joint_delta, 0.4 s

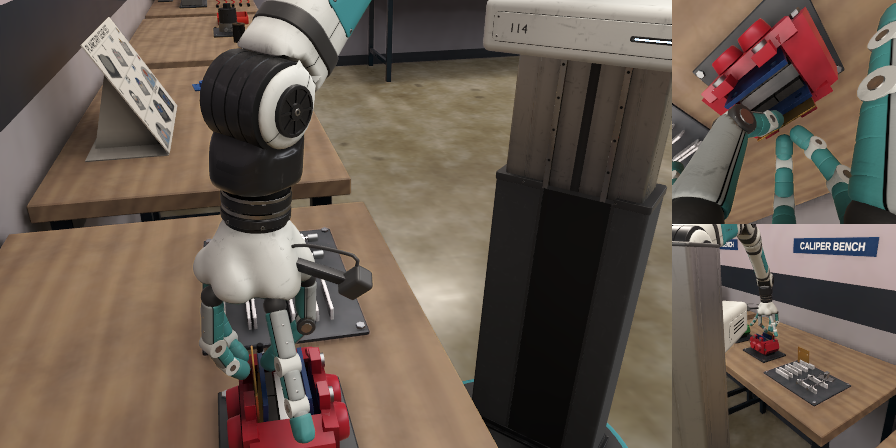R joints 3 65 65 -5 46 43, 749 -46 120, 7 -6 -100, 73 -67 9, 13, tips 0 -14 146, 108 -35 134, 8 11 147, -8 12 146, -112 -36 130. Torso joints 913. Base. Camera 1065 306 499, -70 -55 -45, -61 79 -1

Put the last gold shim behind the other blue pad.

R558430595515488432499t500500500i506498495m500500500r500500500l499500499 B500500500
